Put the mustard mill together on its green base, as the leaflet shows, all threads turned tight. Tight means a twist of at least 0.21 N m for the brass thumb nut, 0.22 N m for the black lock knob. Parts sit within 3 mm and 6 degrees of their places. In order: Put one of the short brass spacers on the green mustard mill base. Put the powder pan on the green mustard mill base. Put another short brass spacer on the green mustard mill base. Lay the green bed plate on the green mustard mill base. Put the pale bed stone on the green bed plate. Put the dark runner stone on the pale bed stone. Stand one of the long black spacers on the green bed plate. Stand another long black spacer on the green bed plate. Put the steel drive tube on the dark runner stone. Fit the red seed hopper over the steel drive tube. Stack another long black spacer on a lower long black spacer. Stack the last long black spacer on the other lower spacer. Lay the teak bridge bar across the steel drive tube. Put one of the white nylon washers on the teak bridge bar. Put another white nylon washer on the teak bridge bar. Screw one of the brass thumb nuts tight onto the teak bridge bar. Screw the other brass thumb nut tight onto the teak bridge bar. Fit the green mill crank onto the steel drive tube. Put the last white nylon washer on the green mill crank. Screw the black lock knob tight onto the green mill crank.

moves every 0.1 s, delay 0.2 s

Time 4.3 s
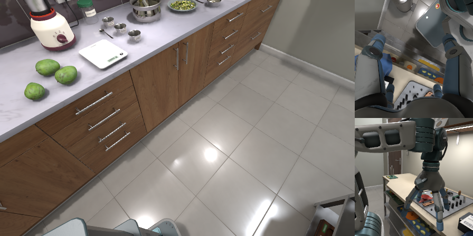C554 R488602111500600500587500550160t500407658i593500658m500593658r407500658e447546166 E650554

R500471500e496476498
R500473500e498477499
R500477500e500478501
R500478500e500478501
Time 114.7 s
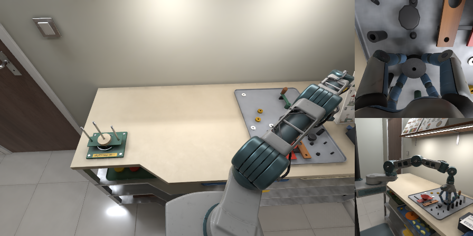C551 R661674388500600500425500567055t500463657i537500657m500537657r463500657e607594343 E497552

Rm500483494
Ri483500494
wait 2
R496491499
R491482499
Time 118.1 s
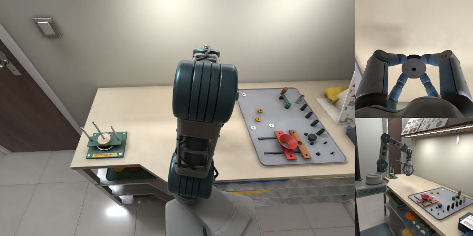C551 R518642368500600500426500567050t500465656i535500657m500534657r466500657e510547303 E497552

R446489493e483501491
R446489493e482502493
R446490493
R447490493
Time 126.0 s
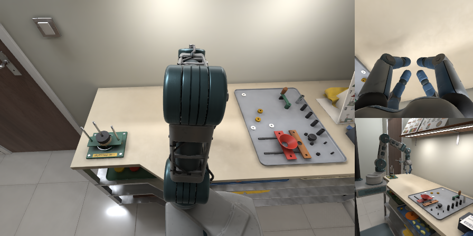C551 R519641371507600504460499592028t500476658i523500657m500523657r477500657e506547302 E497552

R564508511502509498500
R563507510502509498500
R563507510502509499500e526507522
R563508510502509499500
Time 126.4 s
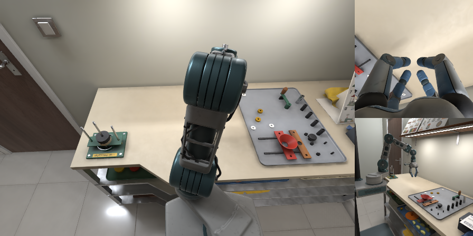C551 R547645376509599505472498596028t500476658i523500657m500524658r477500658e516548311 E497552

R563508510503509498500
R563507511503509498500
R563507510502509499500
R563508510502508499500
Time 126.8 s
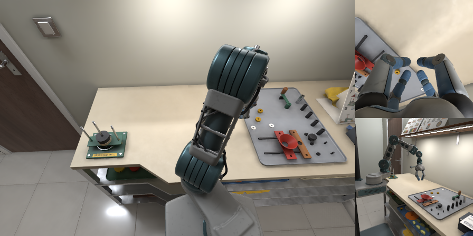C551 R575648380512599506485495599028t500476658i523500657m500524658r477500658e529551321 E497552

R563508510503508498500
R563507510503508498500
R563507511503508499500
R563508511502508499500
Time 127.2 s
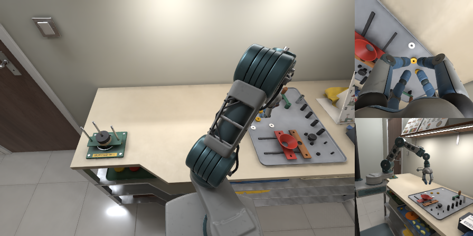C551 R602651385514599507498493600028t500476658i523500657m500524658r477500658e547556330 E497552

R563508510502508499500
R563507510503508498500e543526513
R563507511503507498500
R563508511503507499500
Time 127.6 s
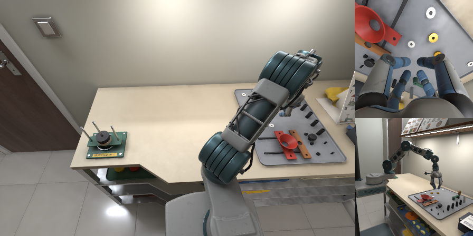C551 R629654389515598508510491599028t500476658i523500657m500524658r477500658e567564338 E497552

R564508511503507499500
R562508511503506499500
R556507511503505499500
R549507509502505499500
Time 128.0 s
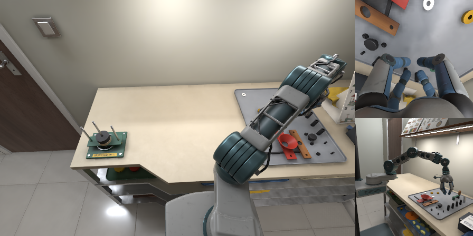C551 R657658394517598509520488597028t500476658i523500657m500524658r477500658e588578343 E497552

R536509507502503499500
R522511505
R510507504501501499500
hold
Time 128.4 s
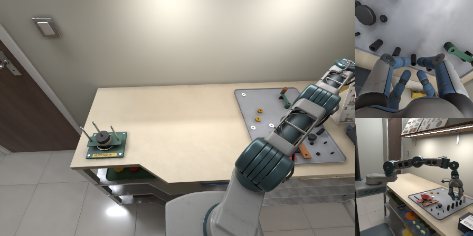C551 R675661397518598510526486596028t500476658i523500657m500524658r477500658e607595344 E497552

hold
hold
hold
hold
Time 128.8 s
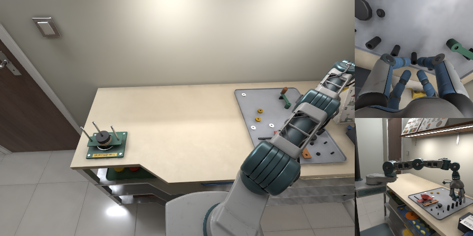C551 R677663397519598510527485595028t500476658i523500657m500524658r477500658e611600343 E497552

R500508500
R500516500501500499500
R501517501
R500513501
R501508499
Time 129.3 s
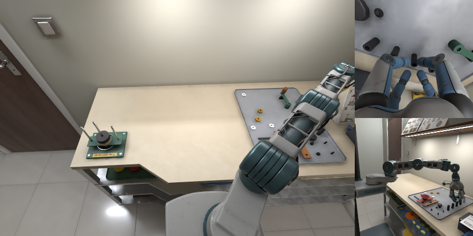C551 R677666397519598511527484595028t500476658i523500657m500524658r477500658e610600344 E497552

hold
hold
Rt500506500i495500500m500495500r505500500
hold
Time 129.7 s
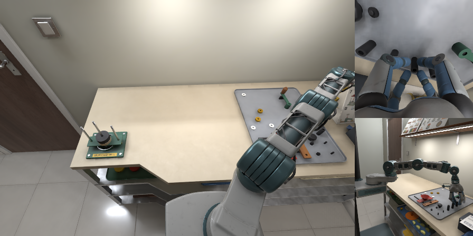C551 R677670397520597511526484595028t500476658i523500657m500524658r477500658e610601344 E497552

Rt500506500i495500500m500494500r505500500
Rt500501499i499500499m500499499r501500499
Rt500505498i493500497m500493497r507500497
Rt500510495i486500493m500486493r514500493
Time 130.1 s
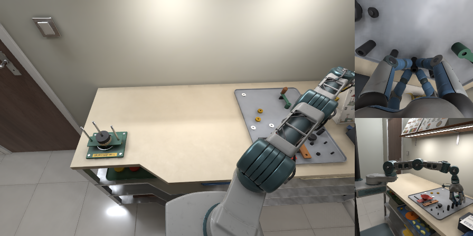C551 R677670397520597511526484595018t500482658i519500658m500519658r481500658e610601344 E497552

Rt500513494i481500490m500480490r519500490
Rt500512494
Rm500483491
hold
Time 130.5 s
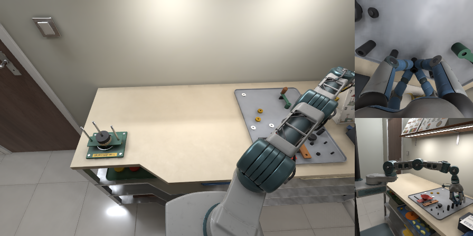C551 R677670397520597511526484595012t500485656i516500656m500516656r485500656e609601344 E497552

hold
R501488500
R501476500500499500500
R499463500500498500500
R497457500499497500500
